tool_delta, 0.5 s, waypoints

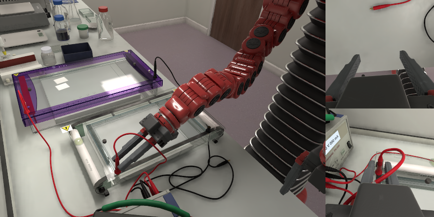R -81 486 381, -72 44 -53, -59 0 81, 20. L 303 441 249, 0 100 0, -52 0 86, 80. Camera 589, 3 63 77, 100 -5 0

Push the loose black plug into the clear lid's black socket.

R477514426511442491500 L499500500
